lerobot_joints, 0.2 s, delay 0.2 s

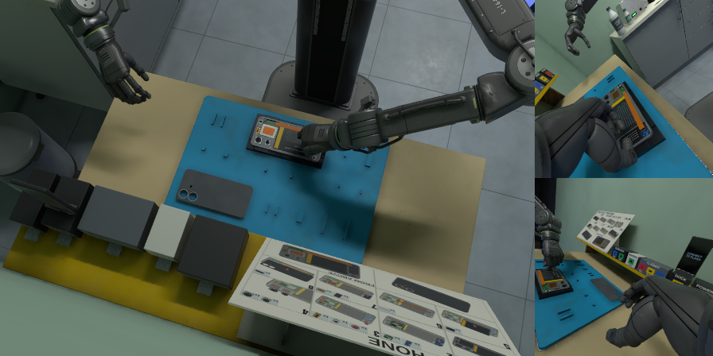R joints 112 97 -122 113 130 -40 -28, 429 -321 142, 1 50 -87, 87 42 25, 43, tips 13 11 105, 18 67 105, 3 67 105, -10 67 102, -23 69 92. L joints 94 43 -116 112 105 -36 -30, 415 66 37, -6 3 -100, -5 100 3, 7, tips 14 -25 91, 15 -53 92, 6 -37 62, -8 -34 55, -18 -33 50. Torso joints 768. Base. Camera 855 113 1068, -30 -12 -95, -28 96 -3
{"right_j1.pos": 112.4, "right_j2.pos": 97.0, "right_j3.pos": -121.8, "right_j4.pos": 113.5, "right_j5.pos": 130.0, "right_j6.pos": -39.7, "right_j7.pos": -27.7, "right_grip.pos": 53, "right_thumb_x.pos": 12.9, "right_thumb_y.pos": 11.4, "right_thumb_z.pos": 104.7, "right_index_x.pos": 17.5, "right_index_y.pos": 67.0, "right_index_z.pos": 105.5, "right_middle_x.pos": 3.3, "right_middle_y.pos": 66.9, "right_middle_z.pos": 105.5, "right_ring_x.pos": -10.1, "right_ring_y.pos": 67.2, "right_ring_z.pos": 102.2, "right_little_x.pos": -23.2, "right_little_y.pos": 68.7, "right_little_z.pos": 91.8, "left_j1.pos": 93.9, "left_j2.pos": 43.2, "left_j3.pos": -116.1, "left_j4.pos": 112.5, "left_j5.pos": 105.1, "left_j6.pos": -35.6, "left_j7.pos": -29.9, "left_grip.pos": 8, "left_thumb_x.pos": 14.4, "left_thumb_y.pos": -25.3, "left_thumb_z.pos": 90.8, "left_index_x.pos": 14.6, "left_index_y.pos": -52.9, "left_index_z.pos": 92.1, "left_middle_x.pos": 5.5, "left_middle_y.pos": -36.5, "left_middle_z.pos": 62.3, "left_ring_x.pos": -8.0, "left_ring_y.pos": -34.1, "left_ring_z.pos": 54.9, "left_little_x.pos": -18.3, "left_little_y.pos": -33.2, "left_little_z.pos": 49.6, "t1.pos": 767.6, "forward.pos": 0.0, "left.pos": 0.0, "turn_left.pos": 0.0}

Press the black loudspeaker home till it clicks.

{"right_j1.pos": 112.4, "right_j2.pos": 97.0, "right_j3.pos": -121.8, "right_j4.pos": 113.5, "right_j5.pos": 130.0, "right_j6.pos": -39.7, "right_j7.pos": -27.7, "right_grip.pos": 53, "right_thumb_x.pos": 12.8, "right_thumb_y.pos": 11.7, "right_thumb_z.pos": 104.7, "right_index_x.pos": 17.6, "right_index_y.pos": 67.2, "right_index_z.pos": 104.7, "right_middle_x.pos": 3.3, "right_middle_y.pos": 66.8, "right_middle_z.pos": 104.8, "right_ring_x.pos": -10.1, "right_ring_y.pos": 67.1, "right_ring_z.pos": 102.2, "right_little_x.pos": -23.1, "right_little_y.pos": 68.5, "right_little_z.pos": 91.8, "left_j1.pos": 91.6, "left_j2.pos": 46.1, "left_j3.pos": -115.7, "left_j4.pos": 114.0, "left_j5.pos": 102.8, "left_j6.pos": -30.8, "left_j7.pos": -32.7, "left_grip.pos": 0, "left_thumb_x.pos": 14.5, "left_thumb_y.pos": -28.6, "left_thumb_z.pos": 90.8, "left_index_x.pos": 16.1, "left_index_y.pos": -43.8, "left_index_z.pos": 92.2, "left_middle_x.pos": 5.5, "left_middle_y.pos": -36.6, "left_middle_z.pos": 62.2, "left_ring_x.pos": -8.0, "left_ring_y.pos": -34.2, "left_ring_z.pos": 54.6, "left_little_x.pos": -17.8, "left_little_y.pos": -33.3, "left_little_z.pos": 49.6, "t1.pos": 767.6, "forward.pos": 0.0, "left.pos": -0.1, "turn_left.pos": 0.0}
